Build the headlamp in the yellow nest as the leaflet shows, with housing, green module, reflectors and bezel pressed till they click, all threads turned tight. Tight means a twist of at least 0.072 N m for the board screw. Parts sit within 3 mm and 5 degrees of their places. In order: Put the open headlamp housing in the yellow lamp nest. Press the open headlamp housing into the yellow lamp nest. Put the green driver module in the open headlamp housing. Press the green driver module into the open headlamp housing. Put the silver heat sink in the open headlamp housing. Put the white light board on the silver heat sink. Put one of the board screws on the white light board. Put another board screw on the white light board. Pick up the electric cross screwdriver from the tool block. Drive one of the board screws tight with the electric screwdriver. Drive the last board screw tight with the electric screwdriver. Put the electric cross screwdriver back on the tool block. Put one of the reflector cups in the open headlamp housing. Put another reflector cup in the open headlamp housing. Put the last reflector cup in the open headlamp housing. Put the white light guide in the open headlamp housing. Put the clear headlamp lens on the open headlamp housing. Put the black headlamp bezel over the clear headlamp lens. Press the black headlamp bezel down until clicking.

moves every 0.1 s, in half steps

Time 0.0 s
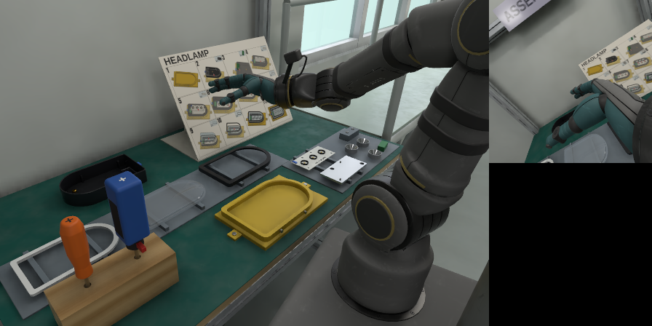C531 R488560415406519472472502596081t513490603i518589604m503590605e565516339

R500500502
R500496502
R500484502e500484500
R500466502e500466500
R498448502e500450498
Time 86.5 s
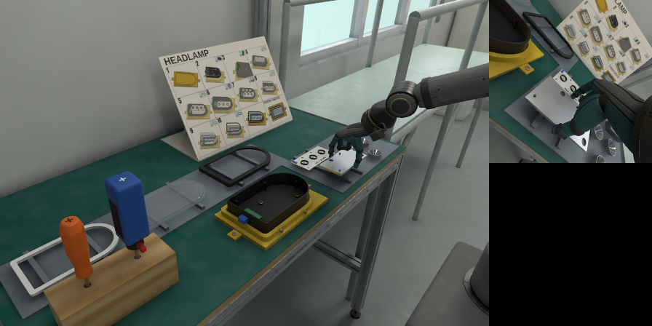C531 R564614447500600500428500569039t513505604i513576606m506537554e643540386

R411464434
R397484423
R392496418
R392498418
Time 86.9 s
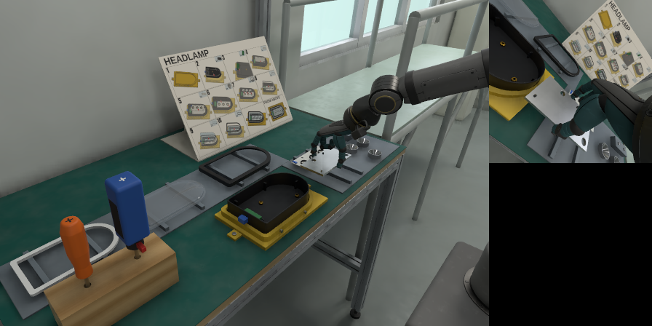C531 R549610436500600500427500569039t513505604i513576606m506538553e632534381

R392498418500498502500e422484483
R392498418e427492490
R392498418e431500501
R397502421
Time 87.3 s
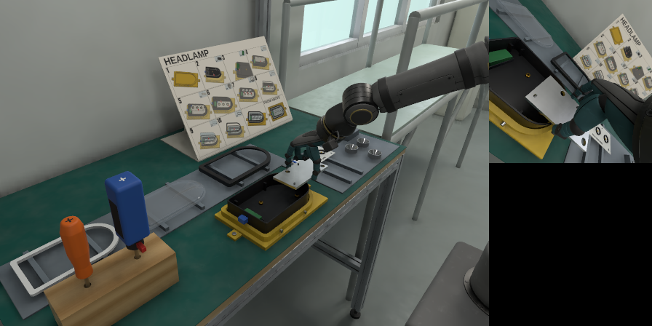C531 R532610422500600500427500568039t513505604i513576606m506538553e619532379

R406510429
R431522446
R455534467
R479536484
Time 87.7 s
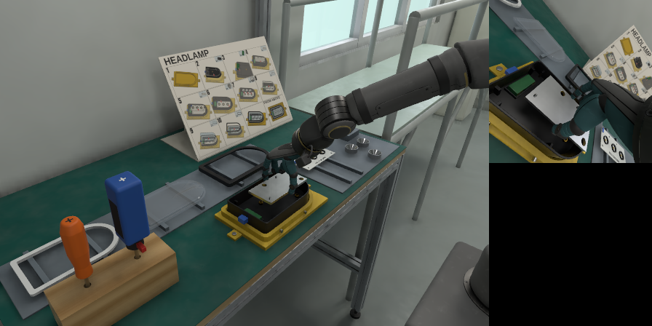C531 R519613413500600500427500568039t513505604i513576606m506538553e610534381

R491532494500498500500
R498520498
R500510500
hold
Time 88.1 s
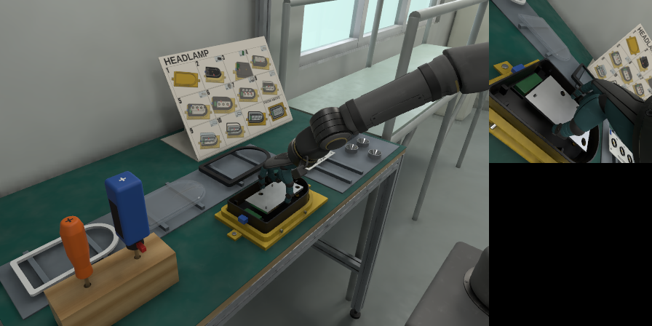C531 R518617412500600500426500568039t513505604i513576606m506538553e608535383

hold
hold
hold
hold
R502498502
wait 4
R502502502
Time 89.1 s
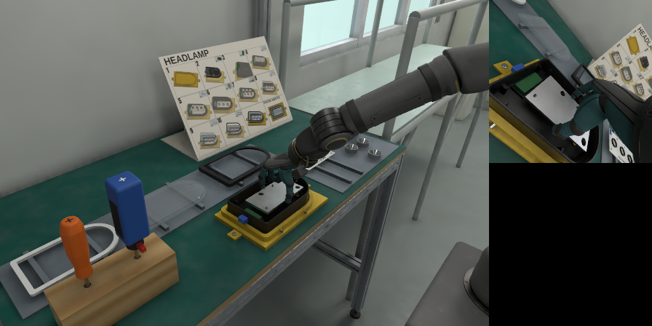C531 R518617412500600500426500568039t513505604i513576606m506538553e608535383

R502508502500502498500
R502512502
R502512502502502498500
R502512500
